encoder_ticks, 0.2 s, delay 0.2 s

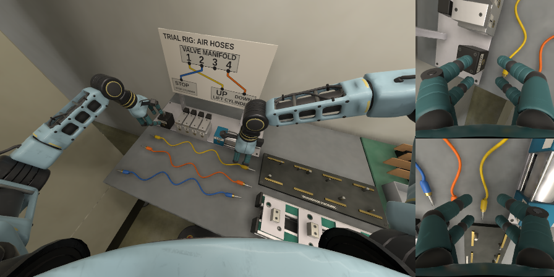R joints 114 38 -129 119 96 -61 89, 394 -140 92, 0 0 -100, 96 -28 0, 34, tips 19 -25 131, 19 25 131, -19 25 131, -19 -25 131. L joints 54 48 -49 92 74 -77 22, 576 213 134, 29 -33 -90, -93 12 -35, 34, tips 19 25 131, 19 -25 131, -19 -25 131, -19 25 131. Torso joints 756. Base. Head -2 54. Camera 127 -2 586, 58 -2 -81, -3 -100 0
3341,2483,581,3404,3140,1358,3062,34,19,-25,131,19,25,131,-19,25,131,-19,-25,131,2659,2594,1491,3092,2885,1176,2302,34,19,25,131,19,-25,131,-19,-25,131,-19,25,131,756,0,0,2048,2027,2663

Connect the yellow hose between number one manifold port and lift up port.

3272,2530,612,3415,3062,1337,3153,34,19,-25,131,19,25,132,-19,25,131,-19,-25,132,2762,2464,1319,2931,2814,989,2185,34,19,25,131,19,-25,131,-19,-25,131,-19,25,131,755,0,0,2048,2027,2663
